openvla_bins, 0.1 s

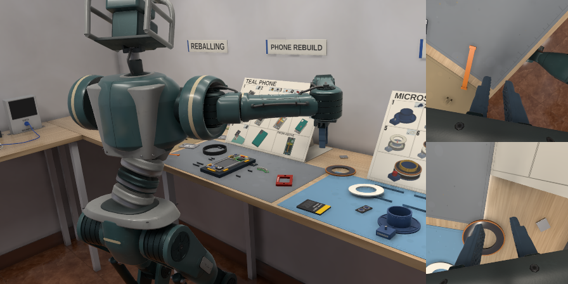R 391 2 1436, 8 95 30, 40 -30 86, 39. L -197 -6 1615, 8 95 31, -36 31 -88, 20. Base. Camera 1380, -8 -95 -31

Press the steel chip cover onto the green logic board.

138 126 132 131 161 139 90 128 128 128 128 128 128 46 128 128 128
